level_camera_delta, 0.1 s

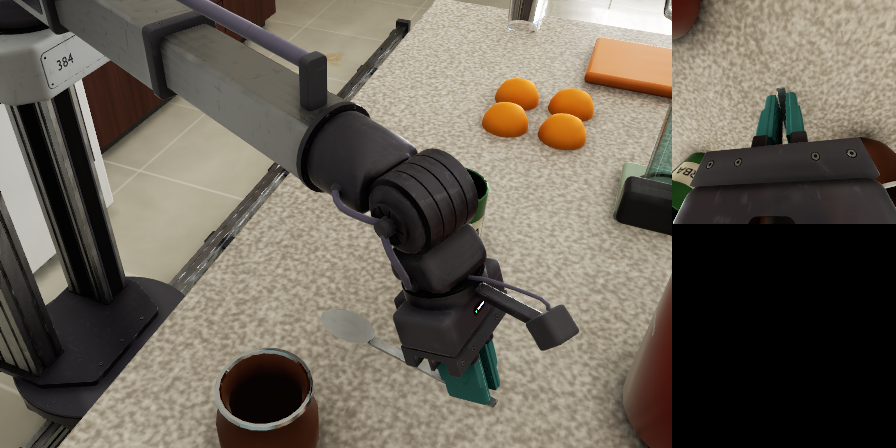R 122 492 378, 30 93 -21, -58 0 -81, 9. Camera 573, 0 64 77, 100 0 0

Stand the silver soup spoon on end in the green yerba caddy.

R500486500501500501492
